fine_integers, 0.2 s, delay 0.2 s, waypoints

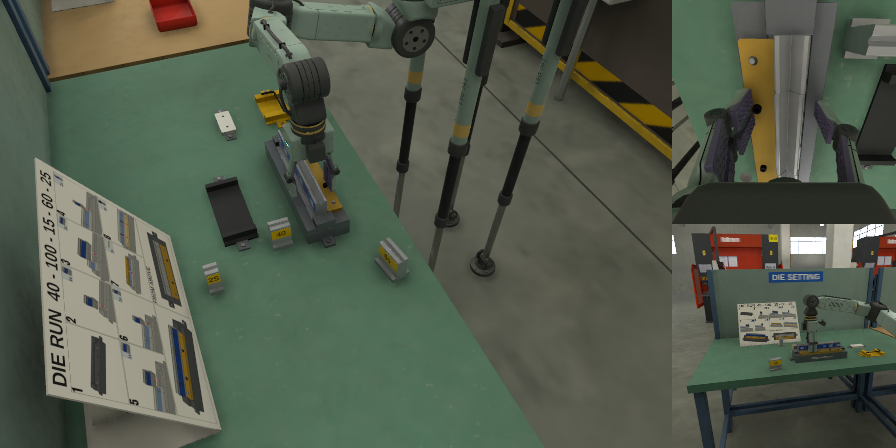R 609 354 69, -1 -1 -100, 100 1 -1, 66. Base. Camera 845 1095 824, -24 -62 -75, -93 37 0
60944,35380,6863,-22132,-22292,191,6595,0,0,0

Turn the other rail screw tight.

60069,35709,6869,-22391,-22046,15,6400,27,11,1
